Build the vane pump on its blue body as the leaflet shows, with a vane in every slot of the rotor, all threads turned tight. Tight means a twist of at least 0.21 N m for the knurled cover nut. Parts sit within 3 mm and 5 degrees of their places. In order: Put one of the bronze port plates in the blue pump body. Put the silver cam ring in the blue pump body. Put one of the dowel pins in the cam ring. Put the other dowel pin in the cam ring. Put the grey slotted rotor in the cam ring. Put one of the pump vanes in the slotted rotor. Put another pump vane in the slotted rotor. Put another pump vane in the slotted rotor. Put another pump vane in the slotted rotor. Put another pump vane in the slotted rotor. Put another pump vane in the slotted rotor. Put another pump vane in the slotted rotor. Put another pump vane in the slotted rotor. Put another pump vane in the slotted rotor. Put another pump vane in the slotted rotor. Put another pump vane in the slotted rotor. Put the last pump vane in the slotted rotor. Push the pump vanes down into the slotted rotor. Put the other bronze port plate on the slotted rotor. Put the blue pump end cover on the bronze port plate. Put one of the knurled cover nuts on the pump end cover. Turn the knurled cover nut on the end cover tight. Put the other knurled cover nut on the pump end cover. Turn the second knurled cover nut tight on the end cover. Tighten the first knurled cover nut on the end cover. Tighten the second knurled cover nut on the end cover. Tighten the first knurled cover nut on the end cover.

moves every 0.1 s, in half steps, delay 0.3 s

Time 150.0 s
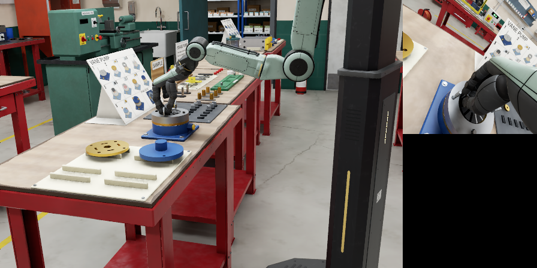C518 R469602639495600503413494550003t519543648i530565650m508565650r487551567e584559610

R500480500t501487500i500512500m500512500r500497507
R500468502t501491500i500510500m500510500r500497508
R504464509500504500500t500497501r500499507
R514462526500512500500t500501501r500500505
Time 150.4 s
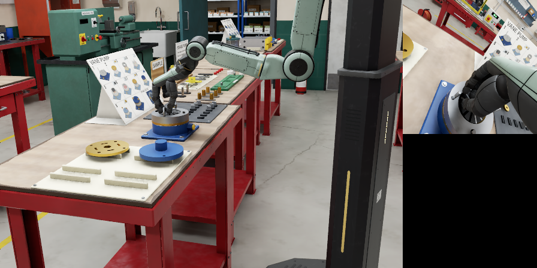C518 R469601639495600503413494550009t519540648i530568650m508569650r487551568e584559610

R524464544500522498500t500502500
R536472570500534498500r500500502
R545484590500542500500t500501500
R551502601500548500500r500500501
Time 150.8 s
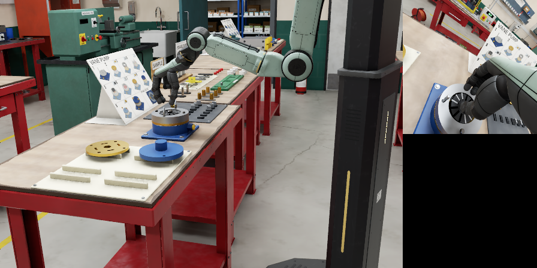C518 R471594642495600503416494553027t519532649i530578650m508578650r487548577e583559610

R554514605500550500500
R554524605502550500500
R554532605502552498500
R554538605502552498500
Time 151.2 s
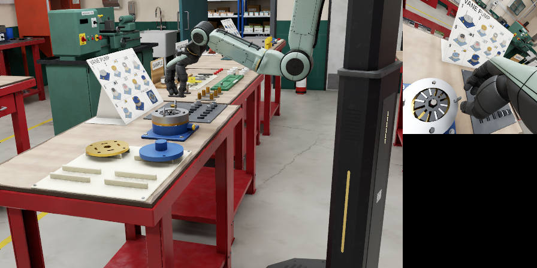C518 R481590663496600504439495579026t520534649i530578650m508579650r487548579e583559611

R552540605502550500500
R552540605502550500500
R554538603502550500500
R553540599502548500500
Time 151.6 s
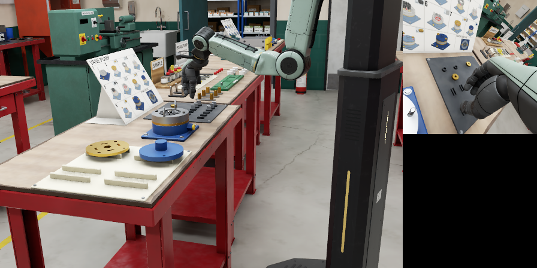C518 R493598686498600504474495596026t520534649i530578650m508579650r487548580e581559614

R548540596502546498500
R538538580502538498500
R530532561502528500500
R518524535502518500500
